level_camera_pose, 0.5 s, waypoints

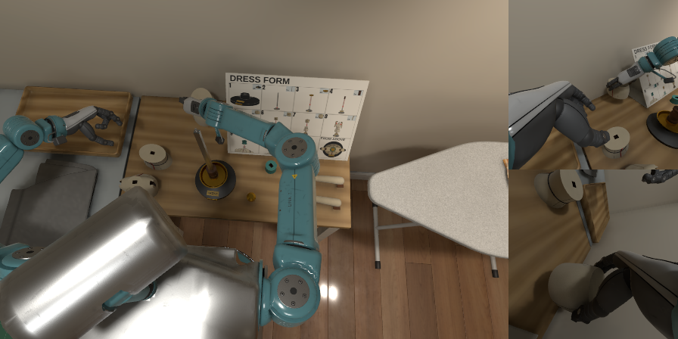R -181 981 569, 13 79 59, -98 0 22, 81, tips 16 0 125, 24 95 126, 6 95 125. L -414 872 417, 56 82 -14, -24 0 -97, 32, tips 15 -14 124, 15 -79 126, 6 -43 74. Base. Camera 1095, -1 95 33, 100 1 0
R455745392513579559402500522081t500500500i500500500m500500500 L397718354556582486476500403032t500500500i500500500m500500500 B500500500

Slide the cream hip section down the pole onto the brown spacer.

R457698381487580559402501478066t501522500i499489501m500489500 L397718354555582486476500403032t499501500
